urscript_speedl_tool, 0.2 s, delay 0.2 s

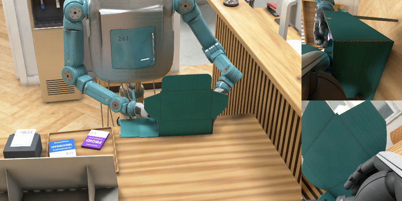R 54 1035 1622, 99 7 8, 9 -19 -98, 16, tips 21 34 124, 21 65 125, 5 65 125. L 235 1075 1601, 3 75 -67, 100 3 8, 18, tips 16 -36 122, 20 -70 125, 4 -68 124. Base. Camera 1913, -1 52 85, 100 1 0

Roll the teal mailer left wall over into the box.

speedl(in_tool([0.000, 0.000, 0.000, 0.00, 0.00, 0.00]), a=5) # right
rq_move(200) # right
set_thumb([0.000, 0.000, 0.000]) # right
set_index([0.000, 0.000, 0.000]) # right
set_middle([0.000, 0.000, 0.000]) # right
speedl(in_tool([0.000, 0.000, 0.000, 0.00, 0.00, 0.00]), a=5) # left
rq_move(251) # left
set_thumb([0.002, -0.028, -0.011]) # left
set_index([0.001, 0.020, -0.007]) # left
set_middle([0.000, 0.018, -0.005]) # left
set_base([0.000, 0.000, 0.00])
